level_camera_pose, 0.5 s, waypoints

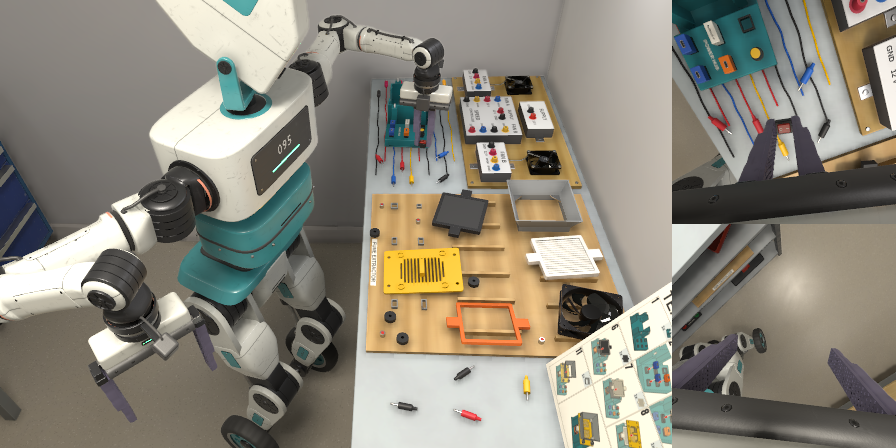R -307 764 446, 0 100 0, -79 0 -61, 128. L 188 905 1264, 0 100 -1, 95 0 -32, 22. Base. Camera 993, -4 69 72, 100 6 0
R423691362500600500421500439128 L547726566500600499595500468022 B500500500

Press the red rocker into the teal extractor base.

R423691361 L550726596500600500598500482000
